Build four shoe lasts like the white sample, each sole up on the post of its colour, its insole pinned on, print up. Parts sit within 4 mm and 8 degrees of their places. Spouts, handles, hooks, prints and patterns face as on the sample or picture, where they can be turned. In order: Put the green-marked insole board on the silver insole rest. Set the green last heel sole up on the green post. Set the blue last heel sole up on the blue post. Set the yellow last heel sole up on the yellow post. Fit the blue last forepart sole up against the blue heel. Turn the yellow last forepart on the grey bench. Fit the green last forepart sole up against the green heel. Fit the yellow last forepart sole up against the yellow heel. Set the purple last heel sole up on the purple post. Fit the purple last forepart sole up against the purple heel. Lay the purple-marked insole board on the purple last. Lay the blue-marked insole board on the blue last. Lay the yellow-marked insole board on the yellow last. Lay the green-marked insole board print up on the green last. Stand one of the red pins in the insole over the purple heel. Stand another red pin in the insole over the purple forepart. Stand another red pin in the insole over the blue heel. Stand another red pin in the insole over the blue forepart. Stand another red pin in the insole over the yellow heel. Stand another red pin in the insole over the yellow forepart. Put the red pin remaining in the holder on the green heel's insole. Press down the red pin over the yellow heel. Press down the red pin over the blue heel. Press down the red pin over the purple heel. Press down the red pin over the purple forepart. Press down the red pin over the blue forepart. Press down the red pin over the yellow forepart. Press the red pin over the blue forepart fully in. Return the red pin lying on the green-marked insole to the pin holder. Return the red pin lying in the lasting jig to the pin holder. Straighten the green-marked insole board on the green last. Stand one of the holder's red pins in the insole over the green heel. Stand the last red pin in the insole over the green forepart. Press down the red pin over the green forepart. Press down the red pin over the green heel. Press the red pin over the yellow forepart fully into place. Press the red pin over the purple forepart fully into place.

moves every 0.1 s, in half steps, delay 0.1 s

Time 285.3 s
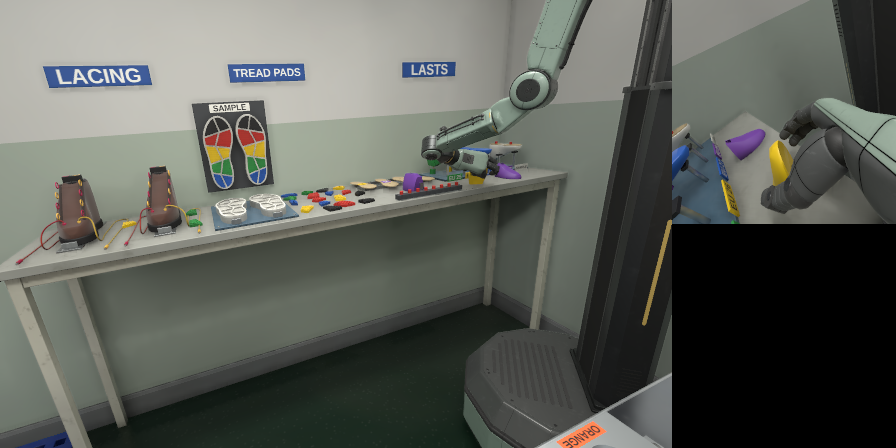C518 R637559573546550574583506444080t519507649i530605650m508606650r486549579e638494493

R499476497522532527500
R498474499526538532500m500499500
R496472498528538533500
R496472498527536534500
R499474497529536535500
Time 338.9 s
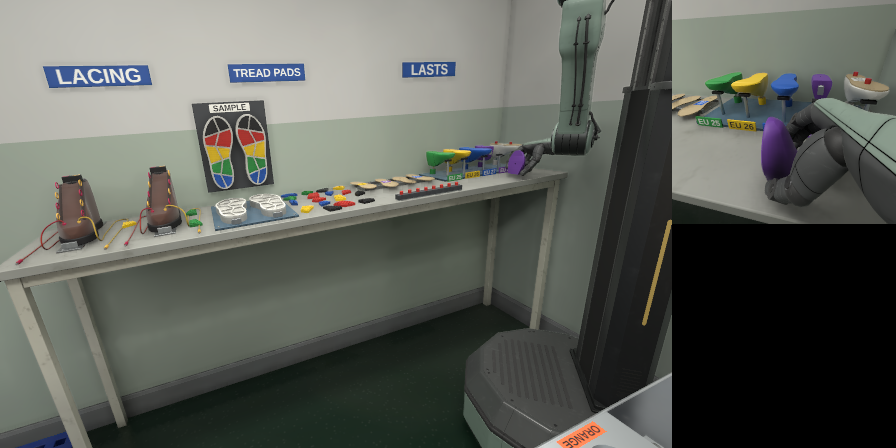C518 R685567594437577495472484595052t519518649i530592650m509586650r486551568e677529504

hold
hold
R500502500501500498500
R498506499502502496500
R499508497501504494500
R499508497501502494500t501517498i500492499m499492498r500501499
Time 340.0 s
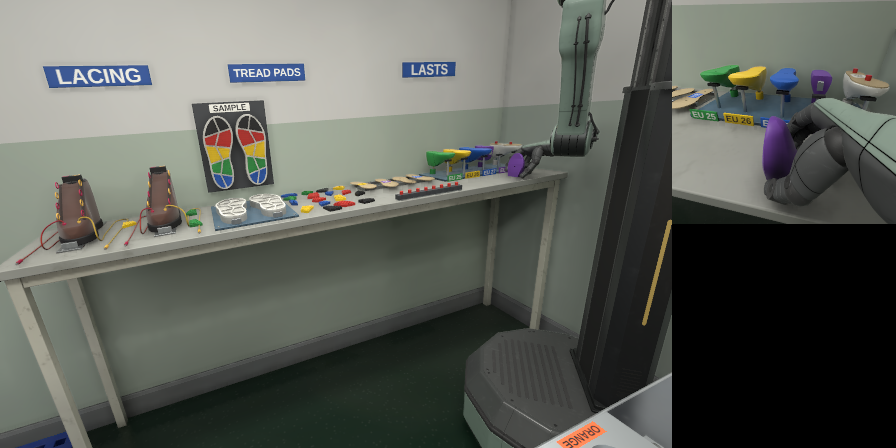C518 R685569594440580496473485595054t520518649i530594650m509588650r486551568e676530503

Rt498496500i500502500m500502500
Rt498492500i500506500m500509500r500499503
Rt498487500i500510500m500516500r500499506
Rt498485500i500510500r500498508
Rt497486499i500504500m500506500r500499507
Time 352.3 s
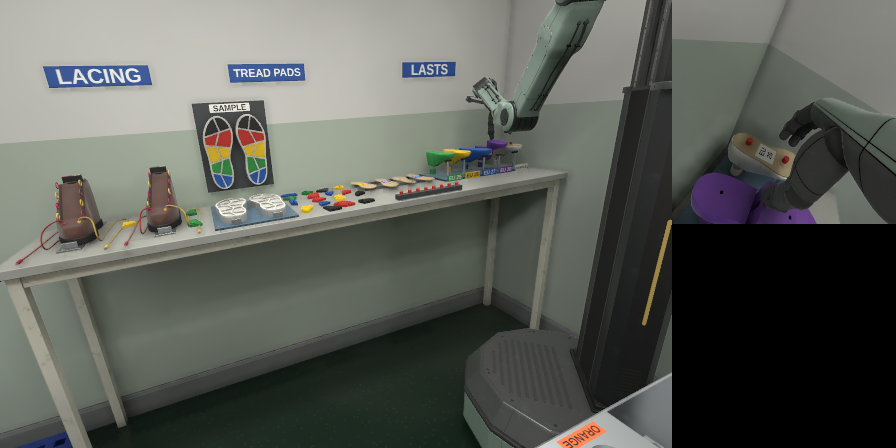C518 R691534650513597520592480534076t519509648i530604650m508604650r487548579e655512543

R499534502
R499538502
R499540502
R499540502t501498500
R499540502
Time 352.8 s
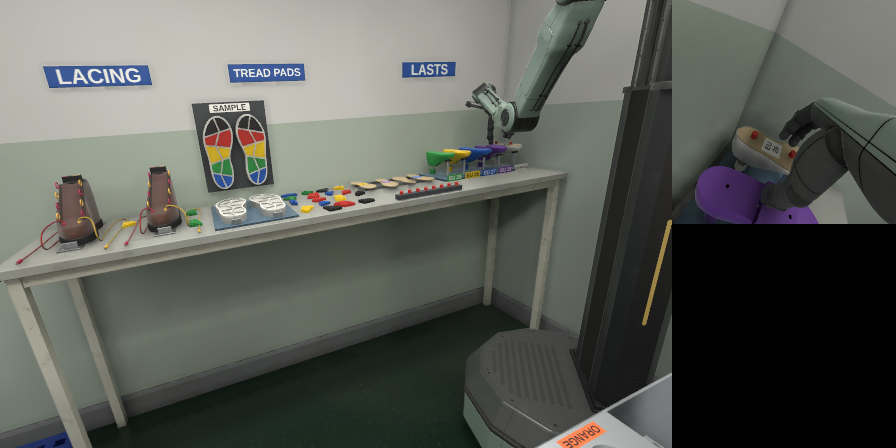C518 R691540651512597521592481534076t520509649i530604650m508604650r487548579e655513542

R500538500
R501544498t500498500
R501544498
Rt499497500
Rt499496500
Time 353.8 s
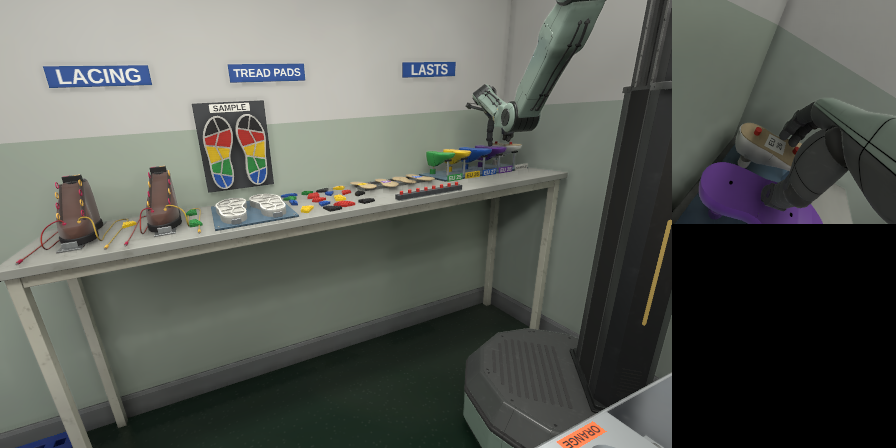C518 R690541651510597520592483535075t521510649i530604650m508604650r487548579e656513542

R489470490t498498500i500497501m500498500
R465464481t499506499i500494500m500494500
R440476473499500497500t500510500i500495500m500495500
R415490464497500501500t500510500i500496500m500495500
R397496460496498503500t500504500i500495500m500495500
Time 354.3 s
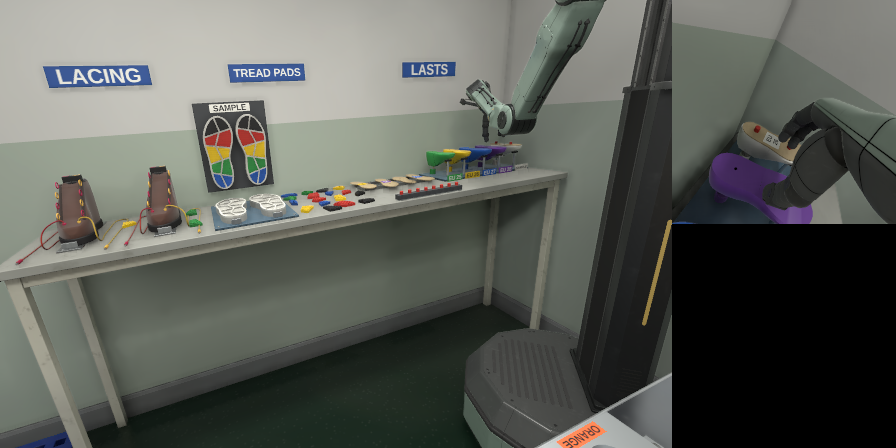C518 R681535646513597520592481534067t519513649i530599650m508599650r487548579e652515540

R389498458496498503500t500503500
R388500455495498504500i500498500
R388500455495500504500t501515498i500493499m500492498r500500498
R388502455495500504500t500501500i500499500m500499500r500500501
R388504455495498504500t500498500r500500501
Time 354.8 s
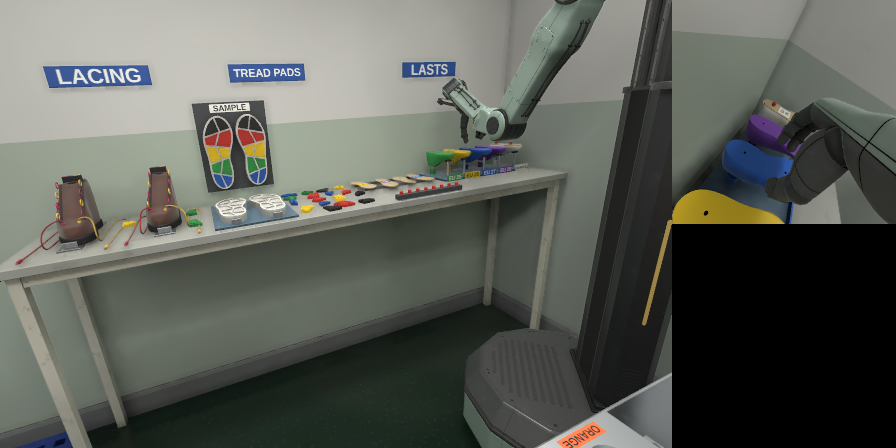C518 R651535634510598518592484536048t520524648i530591649m508591649r487548578e640518533

R388504455495498504500
R387504457495498506500
R387504457495496504500
R388506455500494504500
R387508452503492506500
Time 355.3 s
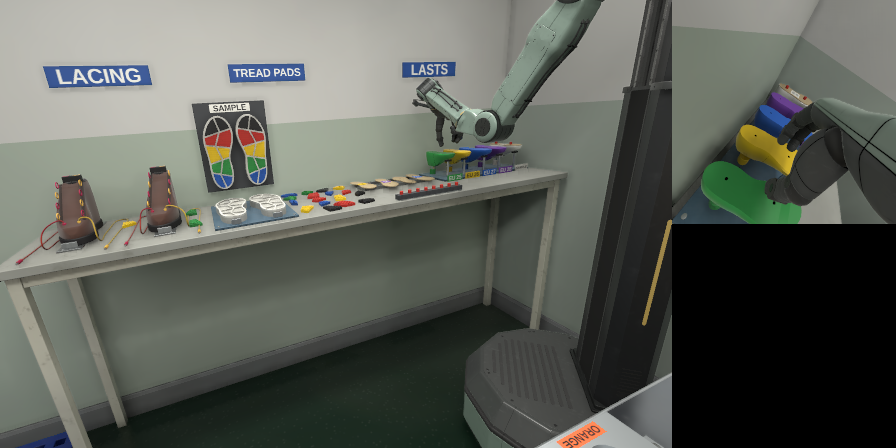C518 R620536622507599516591487539056t519519649i530593650m508594650r487548580e628518529

R389510453505490507500
R391512454505488507500
R394526456503492508500
R395538459498496508500
R399546461494498508500
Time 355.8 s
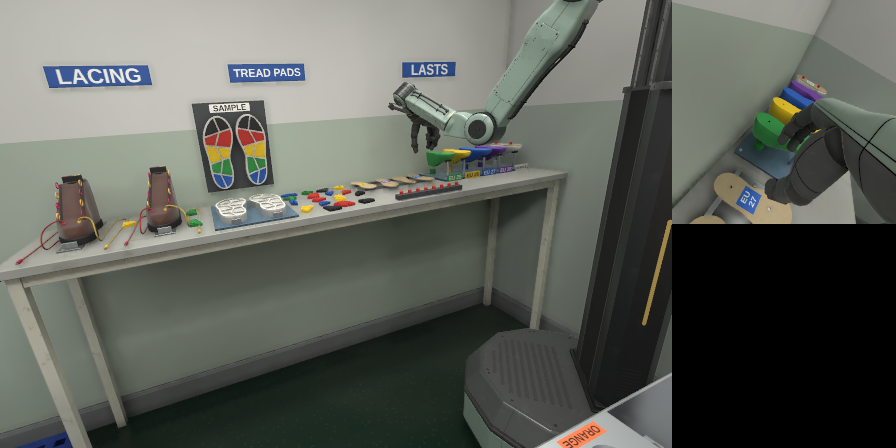C518 R589541610500598520589491545056t519519649i530593650m508594650r487548580e618519520

R399550461492500507500
R401554462491502504500
R404550463488504501500
R416544467487506500500
R428536474489506499500
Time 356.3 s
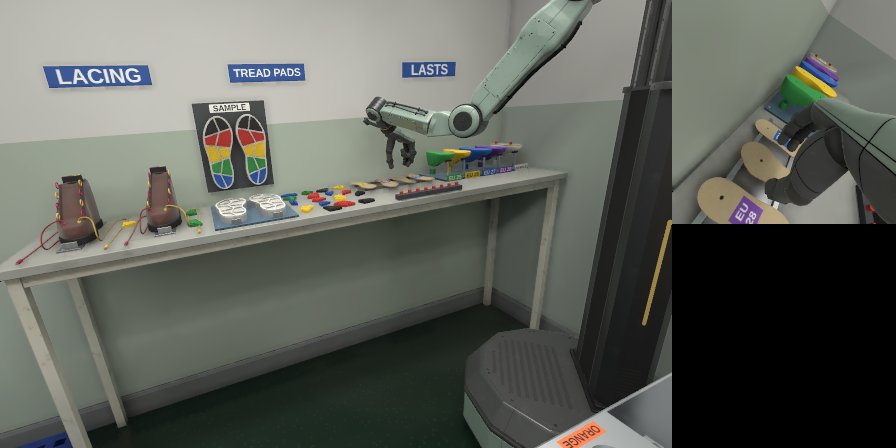C518 R562555599498599512590496544056t519519649i530593650m508594650r487548580e604512520

R450524483494504499500
R470514489496502500500
R488506494
hold
R500502500499500502500
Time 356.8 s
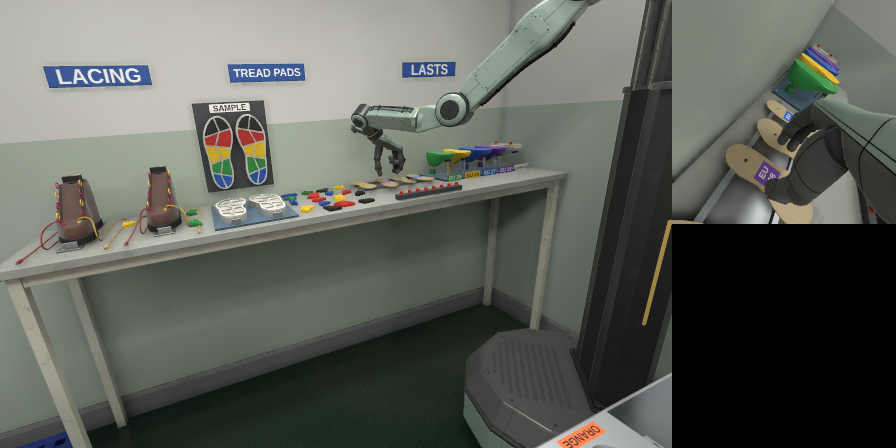C518 R552560595500600508591497541056t519519649i530593650m508594650r487548580e595504522

hold
R500502500
R495514497
R491530495
R487536495
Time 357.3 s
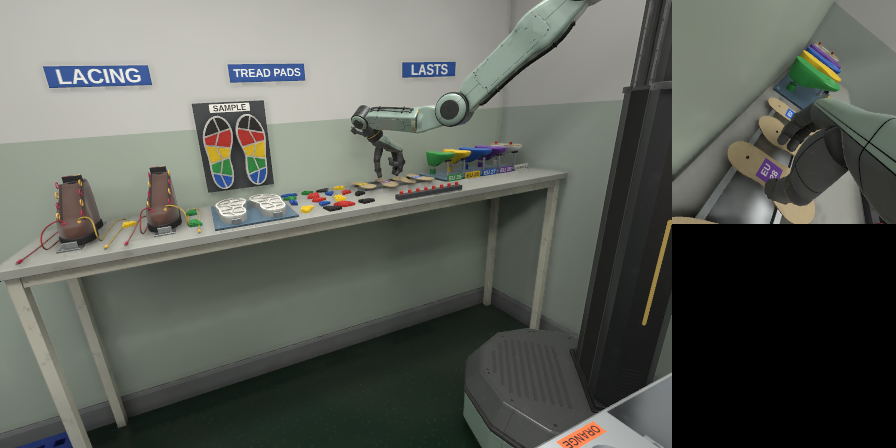C518 R551563595499600507591498541056t519519649i530593650m508594650r487548580e594503523

R485536494t500502500i500498500m500498500
R490526497t500505500i500495500m500495500
R496514498t500505500m500495500
R500504500t500505500i500495500m500495500
Rt500502500i500499500m500499500
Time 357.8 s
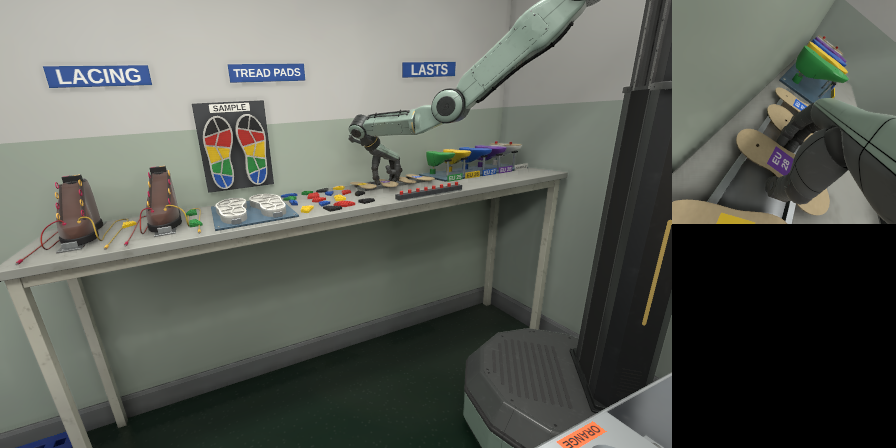C518 R549569594499600507591498541049t520521649i530590650m508590650r487548580e592501523

Rt500506499i500498500m500497499r500500498
Rt500508499r500500496
hold
Rt500509499i500496499m500495499r500500496
Rr500500497
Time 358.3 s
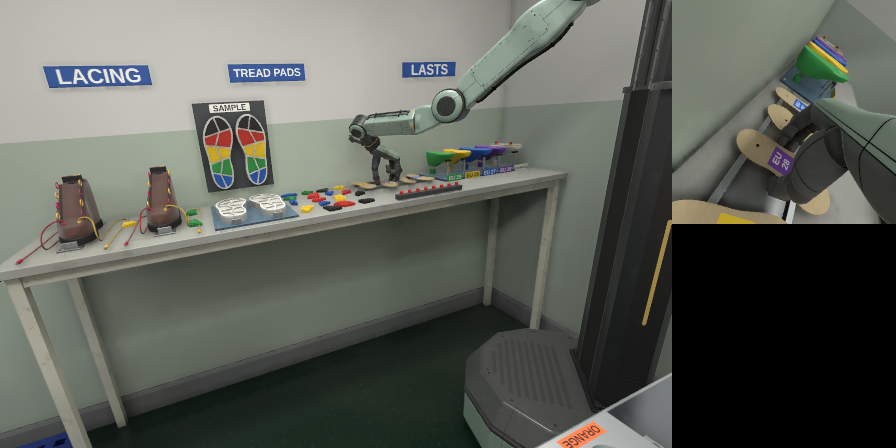C518 R549569594499600507591498541048t519522649i530589650m509590650r487548576e592501523

Rt501508499r500500497
R500498500r500501497
R500488500
R501474498r500501497
R505460498
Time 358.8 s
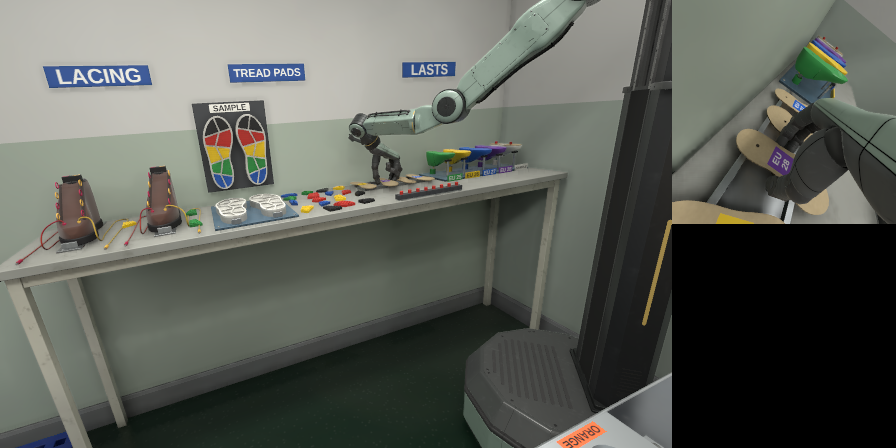C518 R549568594499600507591498541048t520522649i531589650m509589650r487549572e592501523

R512454502502500501500r500501497
R532458512503496504500
R551466520504494505500
R567466524507492504500r500502499
R577460529509490505500
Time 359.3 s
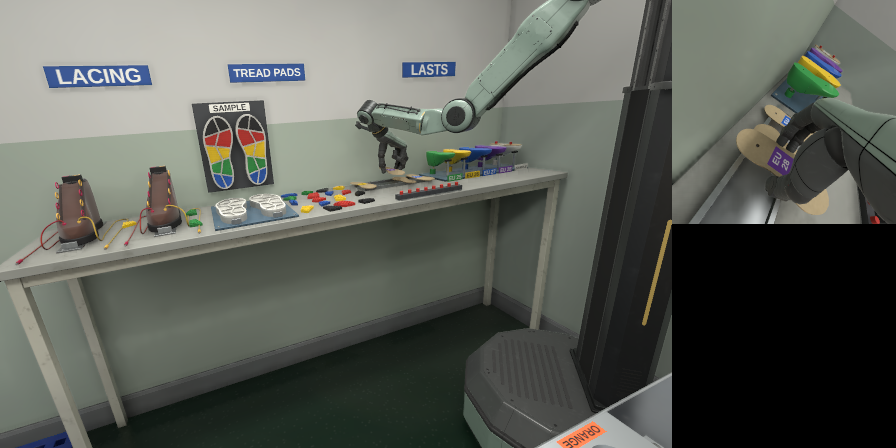C518 R557557597496599510590500544048t520522649i531589650m509589650r487551568e599508521

R584454533510492503500
R591450537509494500500
R599446540508496497500
R602446542506496497500
R603448545505498496500
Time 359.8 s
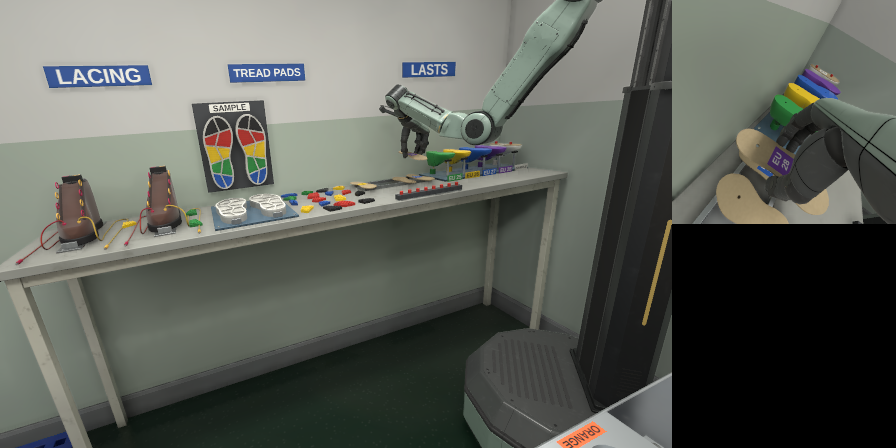C518 R582543607493598517587497550048t520522649i531589650m509589650r487552567e615518519

R603458545500502496500
R607470547497504494500
R610486549492506494500
R612498549488508496500
R612502549488508498500
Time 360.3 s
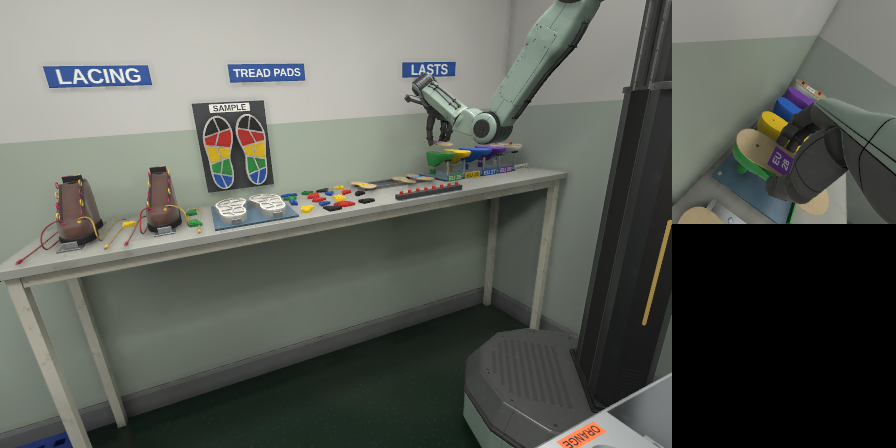C518 R609535618497599515587496549048t520522649i531589650m509589650r487552567e625519526

R612500549492506498500
R613500548496502498500
R613500548498500499500
R613500548
R613502548
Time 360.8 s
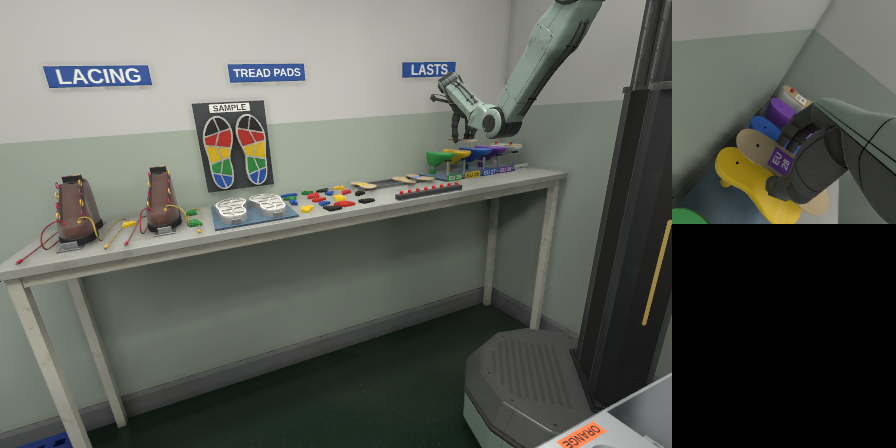C518 R640535631498600507589499546048t520522649i531589650m509589650r487552567e637516535

R613502548503498499500
R609502546
R599504543
R582506541
R556506531
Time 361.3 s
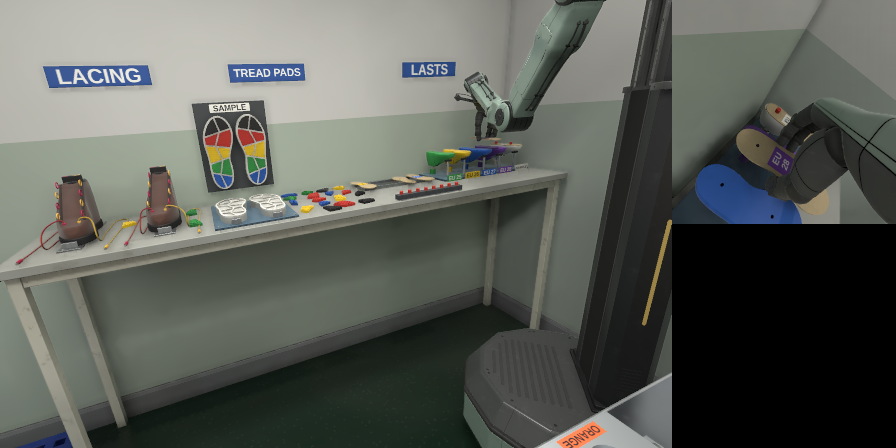C518 R673536645497600507589499546048t520522649i531589650m509589650r487552567e651512543

R533506519
hold
R500500500
hold
hold
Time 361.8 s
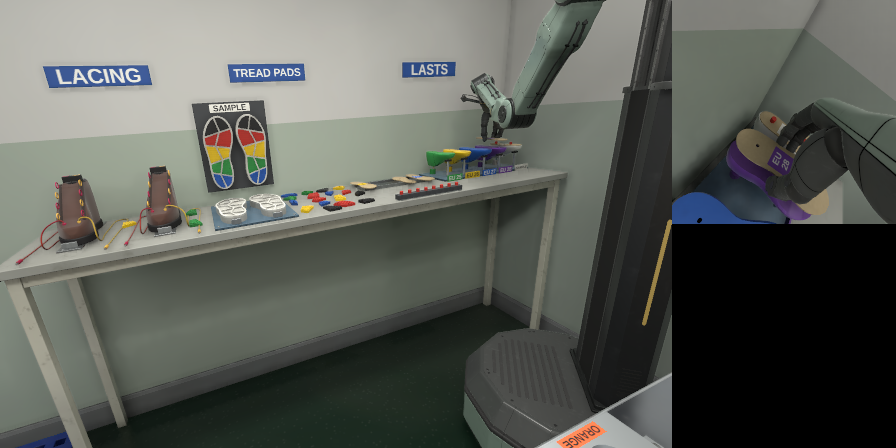C518 R679537649498600507589499546048t520522649i531589650m509589650r487552567e655510545

R499510502
R499518502498502499500
R498524499496504500500
R497526501496504500500
R500526500
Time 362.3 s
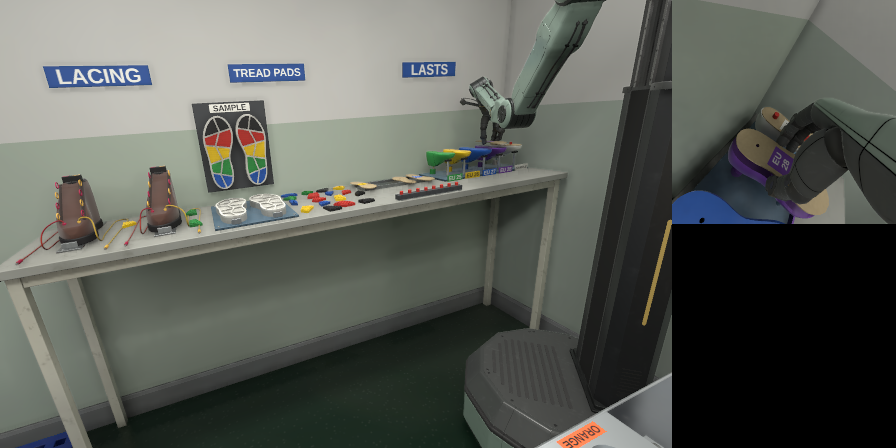C518 R679541649498600505589499545048t520522649i531589650m509589650r487552567e654510546

R500520500
R501514498
R500510500
hold
hold
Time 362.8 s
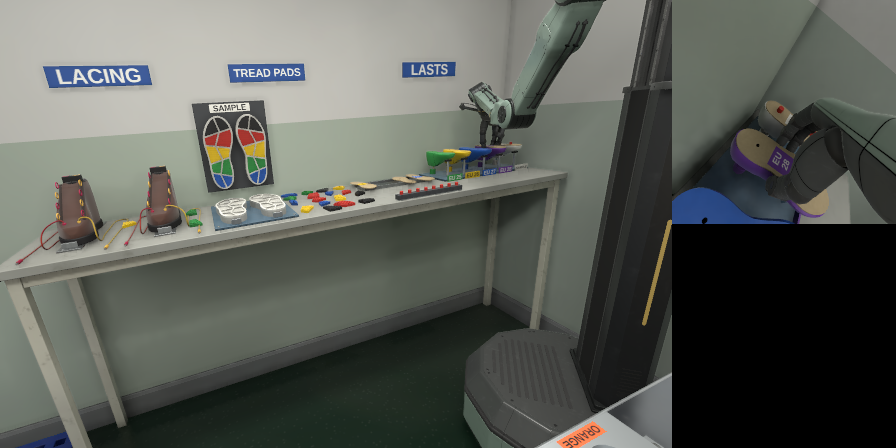C518 R679546649498600505590500544048t520522649i531589650m509589650r487552567e654510545

R501502498t501507499i500497500m499496499
R501504498t500502500i500499500m500499500
Rt500499500i500501500m500501500
hold
Rt500499500i500501500m500501500
Rt500499500i500501500m500501500
Rt500497500i500503500m500503500
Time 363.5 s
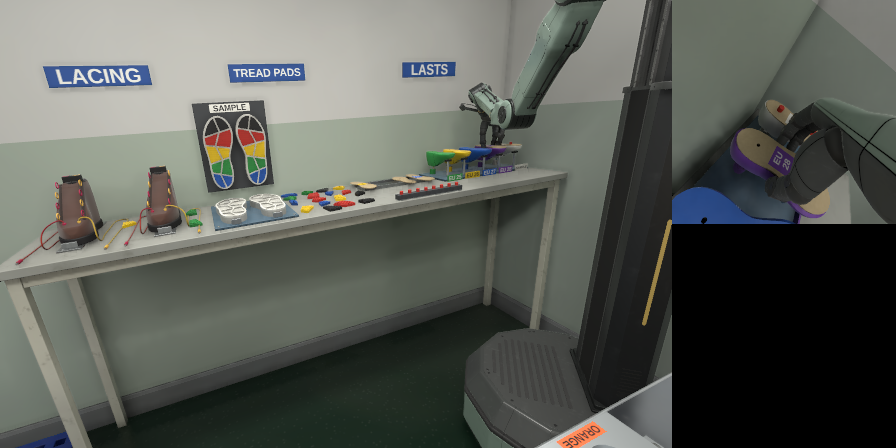C518 R679546649498600505590500544050t520521649i531590650m509591650r487552567e654510545

Rt500497500i500503500m500503500
Ri500503500m500503500r500498504
R500494500r500499506
R500484500r500499506
R496470498r500499506
R489460494r500498505
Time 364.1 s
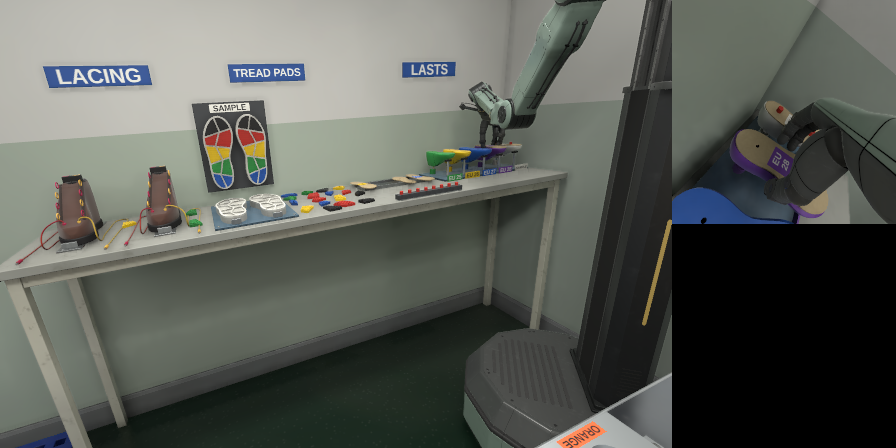C518 R679545649498600505590500544057t520518649i531594650m509595650r487551573e654510545

R473460486i500501500r500498505
R446470474498498499500
R420482463i500501500
R401492457498496499500
R390496456498496499500
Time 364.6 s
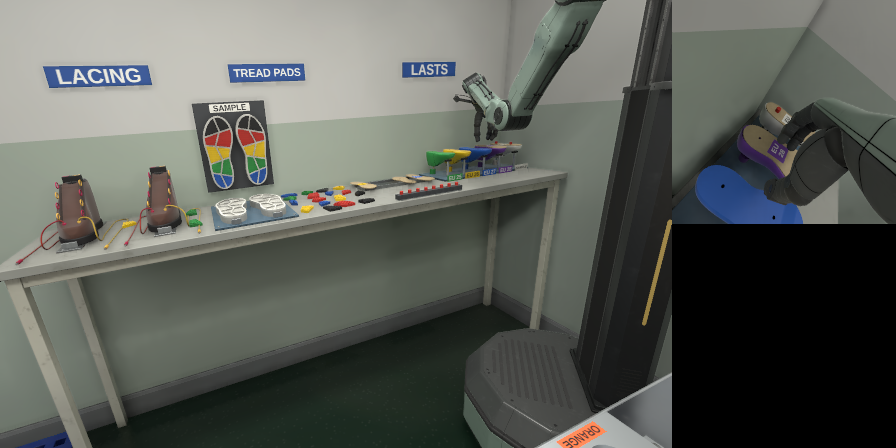C518 R668536643498600505589499545058t520517649i531594650m509595650r487548579e649512543

R388500455496496498500
R388500455
R388502455498496499500
R388500455498494499500
R388500455500494500500
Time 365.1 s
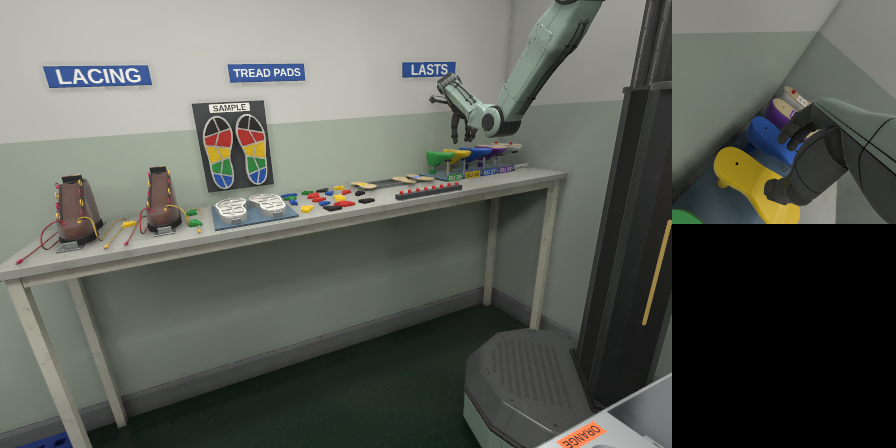C518 R638536631500600504588498548058t520517649i531595650m509595650r487548579e636516536

R389502453502492501500
R389500453506490501500
R389502453508490502500
R393510455506490501500
R401528460
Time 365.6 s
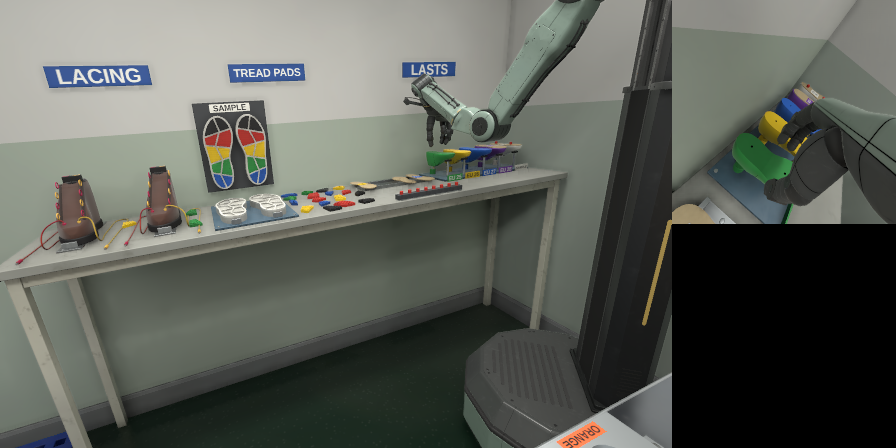C518 R607536619500600508584495555058t520517649i531595650m509595650r487548579e624518527

R416560467493500501500
R435580477488504501500
R457586487489504499500
R475572491492504498500
R488550494496504500500
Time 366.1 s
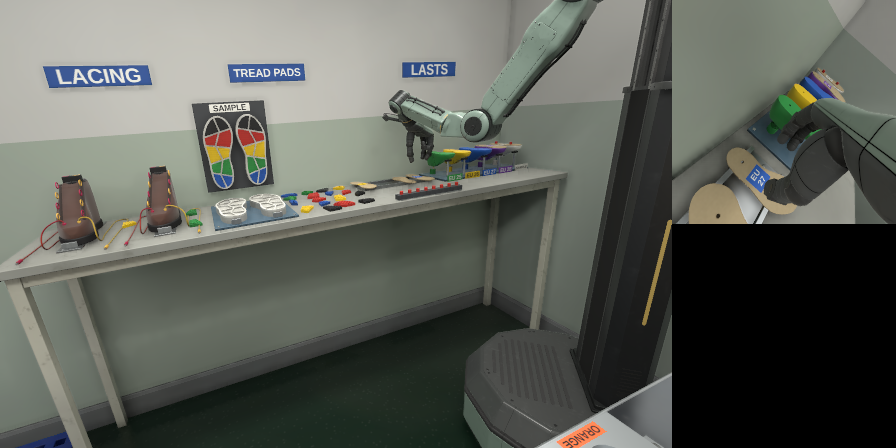C518 R586552611502600504583497555058t520517649i531595650m509595650r487548579e616516524

R493528496497502501500
R496512498
hold
hold
hold
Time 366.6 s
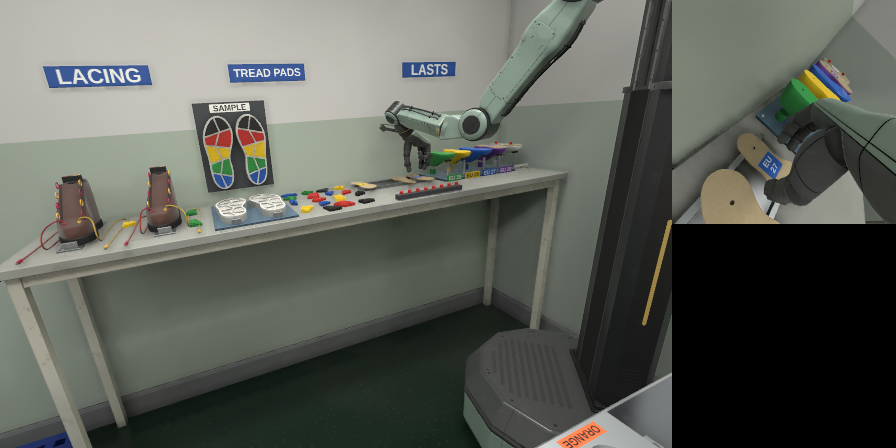C518 R584560609502600501584498554058t520517649i531595650m509595650r487548579e615516524

R504516502
R506532505
R508540506
R506538505t500502500i500498500m500498500
R506526501t500505500i500495500m500494500
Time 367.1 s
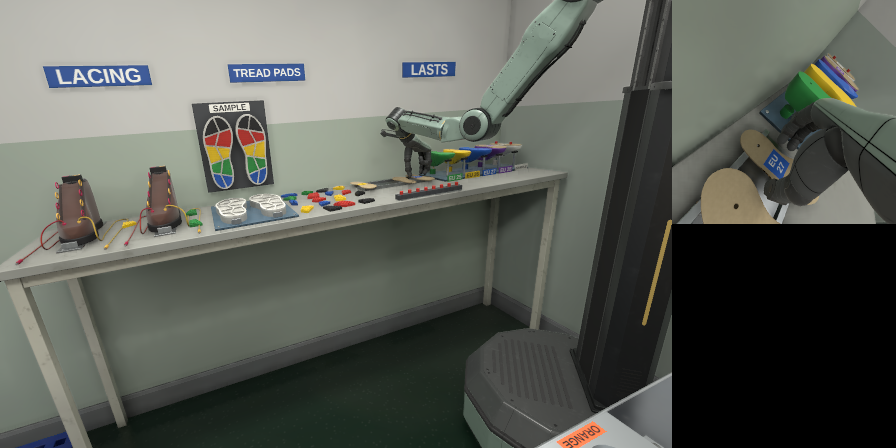C518 R585567611502600501584498554058t520517649i531595650m509595650r487548579e615516524

R504514500
Rt500505500i500495500m500494500
Rt500504500i500495500m500494500
Rt499499499i500495500m500499499
Rt500503499i499500500m499498499
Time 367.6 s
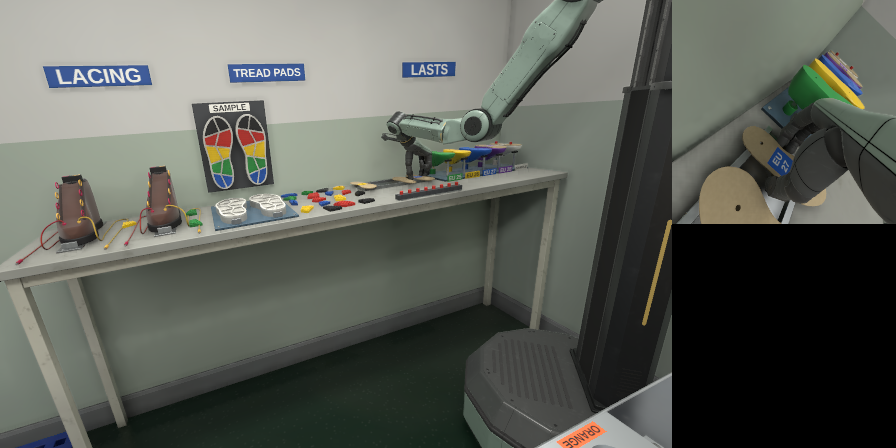C518 R586570611502600501584498554047t520521649i531588650m509588651r487548579e616516524

Rt500508499i499500500m499497499r500500498
Rt501510499i500499500m500496499r500500496
hold
Ri500496499m500495499r500500496
Rr500500497
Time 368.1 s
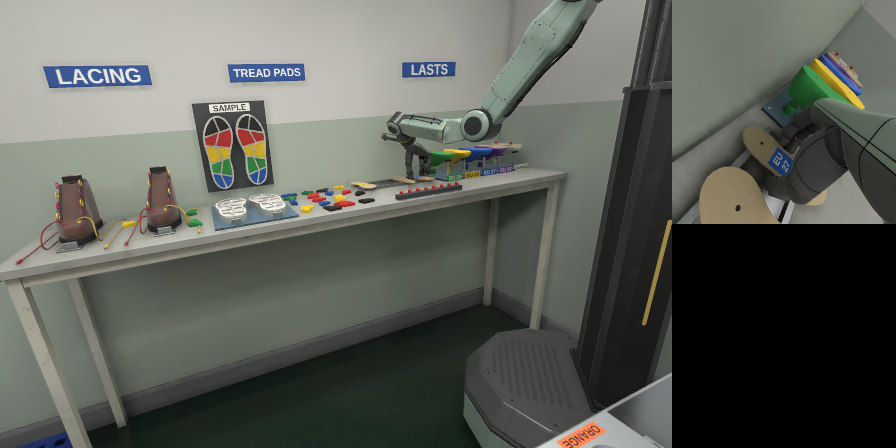C518 R586570611502600501584498554046t520523649i531588650m509588650r487548576e616517524

Rr500500497
R500498500r500501497
R500486500
R500472500m500495499r500501497
R500460500
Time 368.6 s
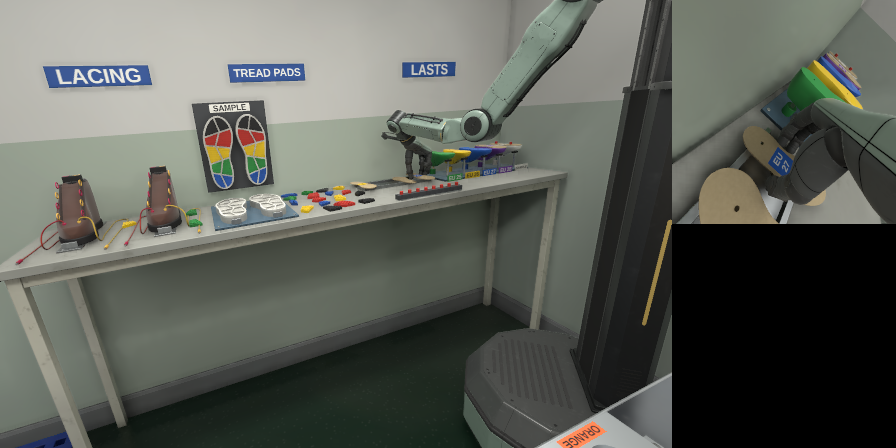C518 R586567611502600501584498554046t520522649i531587650m508588650r487549571e616516524

R502450501502500501500t500508499r500501497
R510432503504498502500
R520418506504496502500
R539406511508494502500r500501499
R558406519509494500500
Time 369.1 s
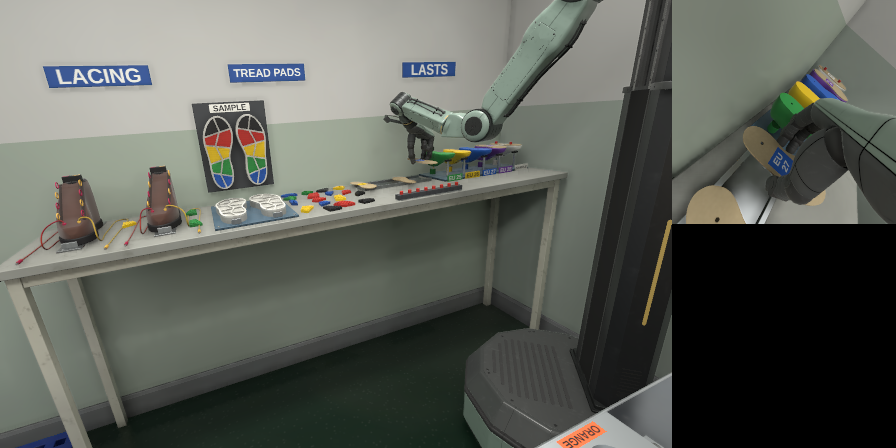C518 R589549612500600504583497555046t520522649i531587650m509588650r487550568e617517524

R580426528505496498500
R598452538501500498500
R606478544495504497500
R611494547490508497500
R613502548492508498500
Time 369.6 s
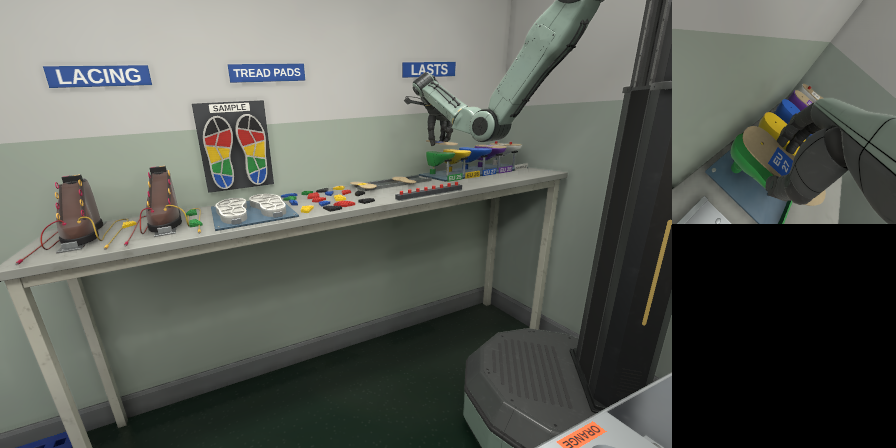C518 R614535621501600505583497556046t520522649i531587650m509588650r487551567e625517529

R611506547496504500500
R611506547498502499500
R609506546
R598506545
R584504542
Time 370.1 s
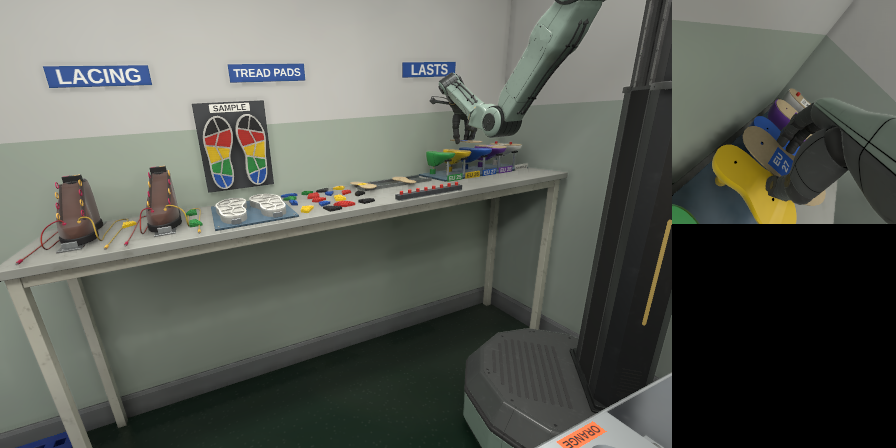C518 R645537634501600501585499553046t520522649i531587650m509588650r487551567e638515537

R558504532
R533502519
R511500508
hold
hold
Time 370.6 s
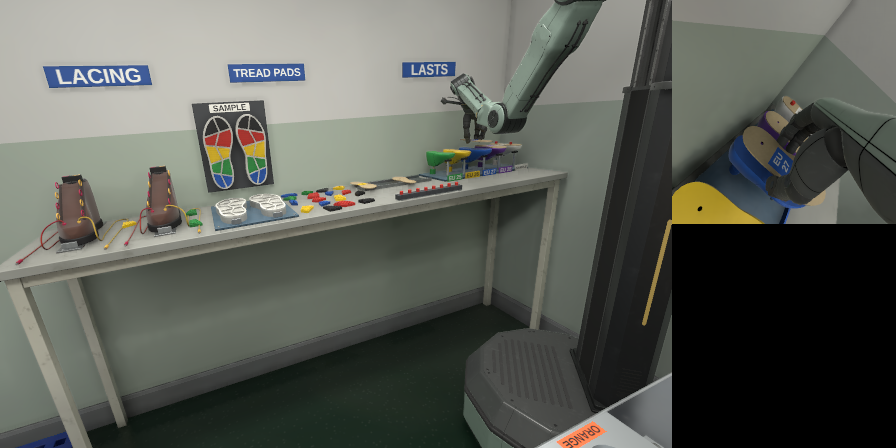C518 R656537640501600501585498553046t520522649i531587650m509588650r487551567e644513541

R500500500
hold
R499508502
R499518502497502501500
R499526502
R500528504498502499500
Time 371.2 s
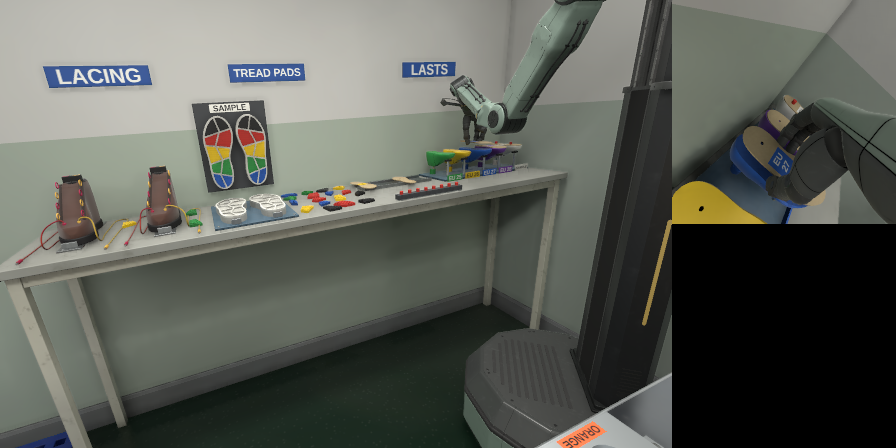C518 R656539640501600501585499553046t520522649i531587650m509588650r487551567e644513541

R501528503
R500520500498500499500
R501514498
R500508500
R500506500
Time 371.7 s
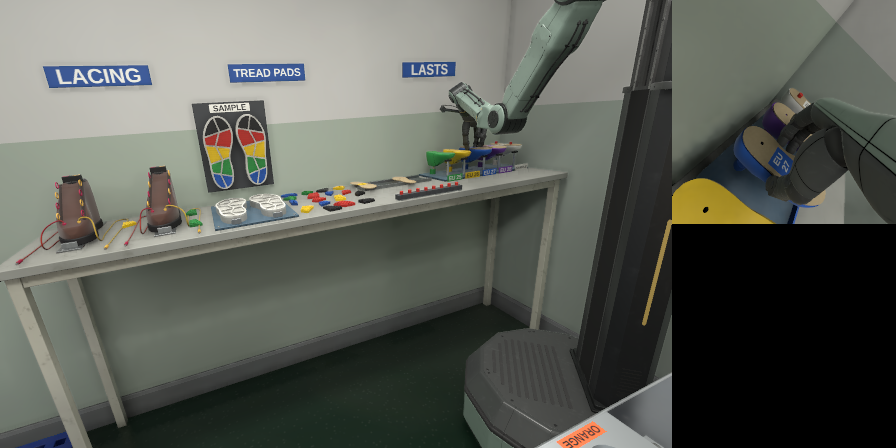C518 R656546641502600499585499552046t520522649i531587650m509588650r487551567e644513541

hold
hold
Rt500504500i500499500m500497500
R500506500t499500500i500499500m500499500
Rt500499500i500501500m500501500
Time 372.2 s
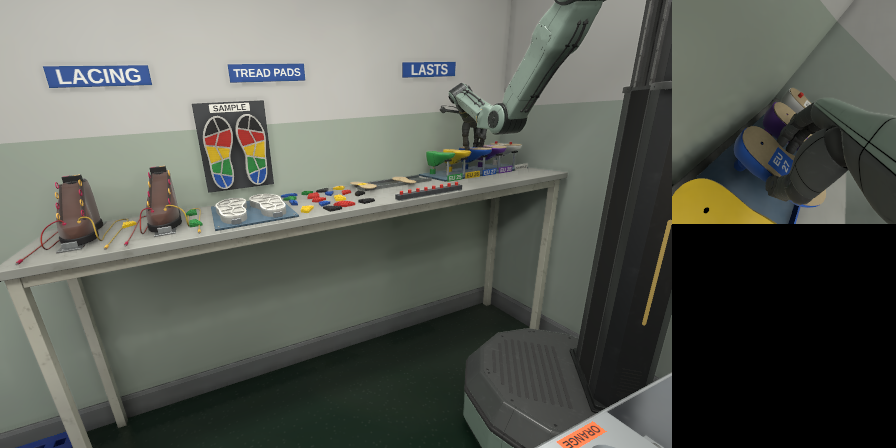C518 R656546641502600499585499552046t520522649i531587650m509588650r487551567e644514540

R499504497
Rt500499500i500501500m500502500
Ri500501500m500502500
Rt500497500i500503500m500504500
R500500500t500497500i500503500
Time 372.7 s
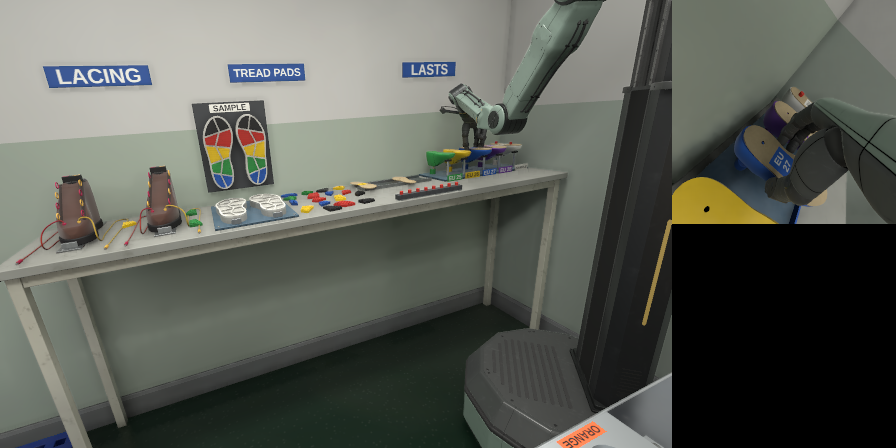C518 R656547641502600499585499552051t519520649i531590650m509590650r487551567e644514540

Ri500503500
R500492500t500501500i500501500m500502500r500498505
R500478500t500501500r500497507
R496466498500498500500r500498509
R491462495500494500500m500500499r500499507
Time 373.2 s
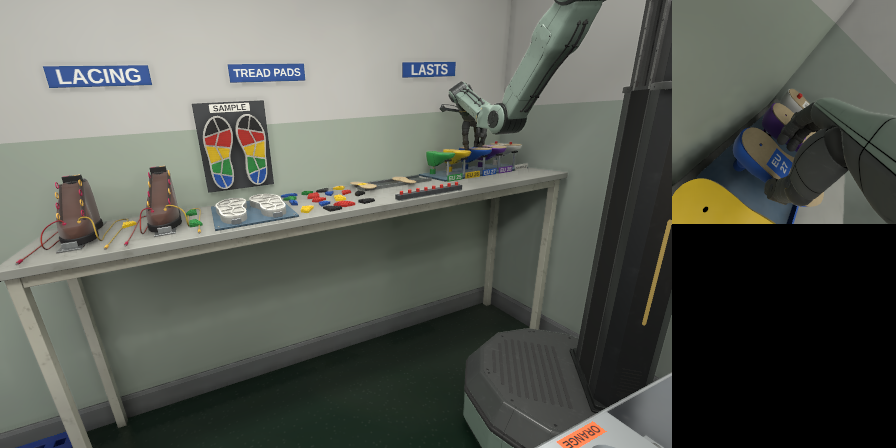C518 R656544641502600499585499552056t519518649i531593650m509594650r487549573e644513541

R478466491500486500500t500498500i500503500m500502499r500500505
R459474483500474500500r500500503
R441484476501460498500
R425492467501450498500
R417496464500446500500
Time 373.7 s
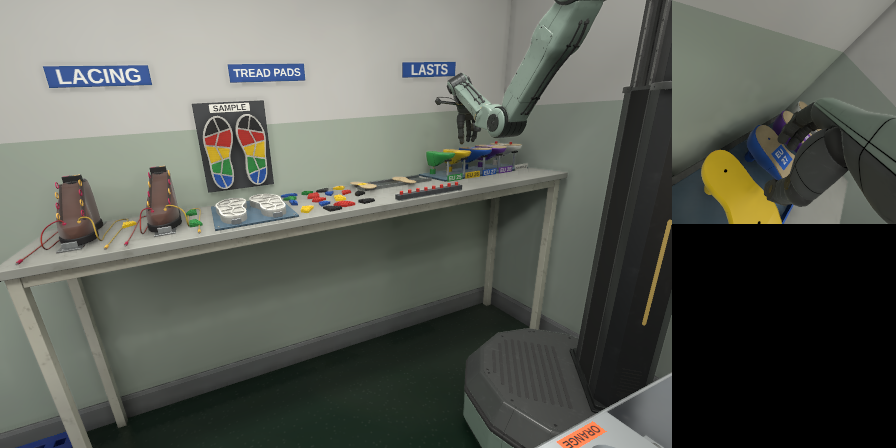C518 R647537637503600500573498568060t519517649i531596650m509596650r487548579e642516537

R416500463500444500500
R414502462500444500500
R414502462500444500500
R411504463500442500500
R411506463502442501500
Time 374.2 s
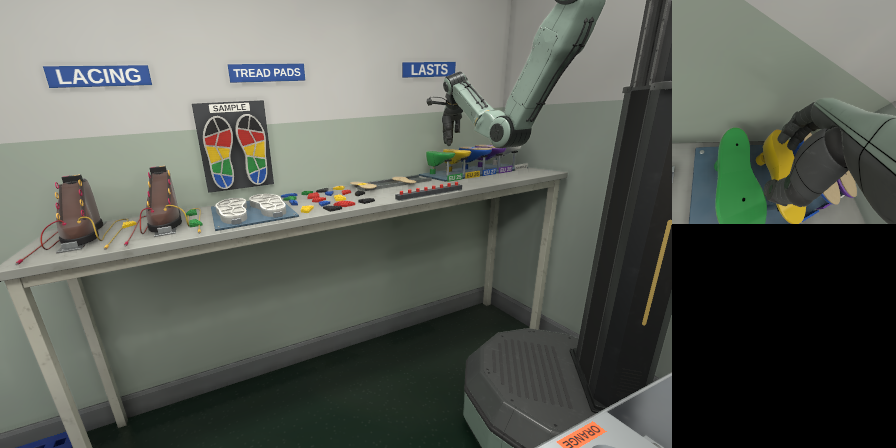C518 R624536627504600502528497596060t519517649i531596650m509596650r487548579e640523525

R414508462502442501500
R414512462499442502500
R415516464499442502500
R413522464500442500500
R413524464500444500500
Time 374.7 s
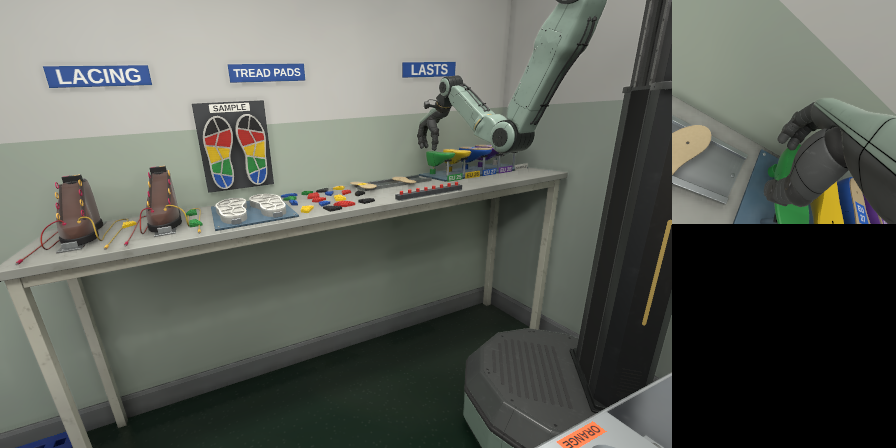C518 R598540616503600505467496594060t519517649i531596650m509596650r487548579e638526518

R413524464499444502500
R412524465499442502500
R411526467500442500500
R410526469500442500500
R410526469499442502500
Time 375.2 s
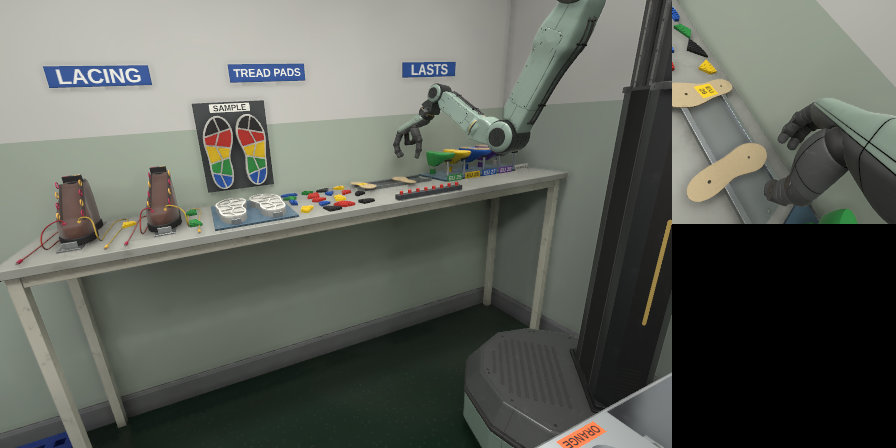C518 R573546606501600507423497564060t519517649i531596650m509596650r487548579e635526517

R410524469499442502500
R413524468500444500500
R413524468500444500500
R411524467500442500500
R410524469500442500500
